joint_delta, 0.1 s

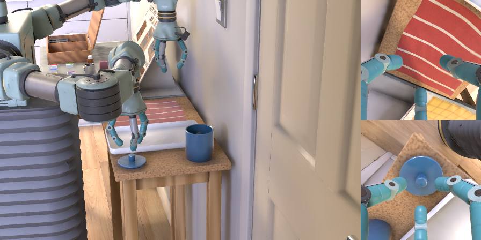R joints 91 49 -88 130 -124 112 123, 379 -200 69, 0 0 -100, -21 98 0, 42, tips 0 -29 146, 25 14 146, -26 15 146. L joints 107 35 -95 93 -115 115 -97, 522 185 169, 0 0 -100, -44 -90 0, 55, tips 0 36 147, 30 -18 146, -31 -18 147. Torso joints 266. Base. Camera 344 -1715 732, 10 92 -37, 99 -12 -1

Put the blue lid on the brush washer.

R465496486498468476513493t500504500i497499500m502499500 L500500500500500500500501t500499500i501500500m500500500 B500500500
